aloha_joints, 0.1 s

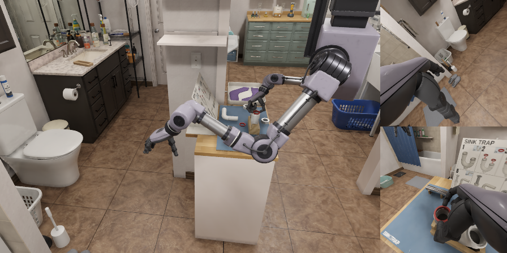R joints -24 35 124 62 -64 3, 308 -243 146, -28 47 -84, 92 37 -10, 23, tips 16 19 109, 23 70 109, 5 44 68, -12 41 60, -27 39 54. L joints 25 25 92 25 -79 1, 592 425 264, 0 0 -100, -100 0 0, 96, tips 15 12 123, 26 -105 124, 5 -106 125, -16 -106 122, -40 -102 103. Torso joints 713. Base. Camera 158 1151 919, 33 -77 -54, -92 -38 -2
[0.433, 0.436, 1.601, 0.433, -1.386, 0.013, 1.00, 0.015, 0.012, 0.123, 0.026, -0.105, 0.124, 0.005, -0.106, 0.125, -0.016, -0.106, 0.122, -0.040, -0.102, 0.103, -0.422, 0.604, 2.166, 1.083, -1.112, 0.055, 0.24, 0.016, 0.019, 0.109, 0.023, 0.070, 0.109, 0.005, 0.044, 0.068, -0.012, 0.041, 0.060, -0.027, 0.039, 0.054, 0.713, 0.000, 0.000, 0.000]

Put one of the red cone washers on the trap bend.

[0.433, 0.436, 1.602, 0.434, -1.386, 0.013, 1.00, 0.015, 0.012, 0.123, 0.026, -0.105, 0.124, 0.005, -0.106, 0.125, -0.016, -0.106, 0.122, -0.040, -0.102, 0.103, -0.421, 0.601, 2.163, 1.081, -1.114, 0.053, 0.23, 0.016, 0.019, 0.109, 0.023, 0.070, 0.109, 0.005, 0.044, 0.068, -0.012, 0.041, 0.060, -0.028, 0.039, 0.054, 0.713, 0.000, 0.000, 0.000]
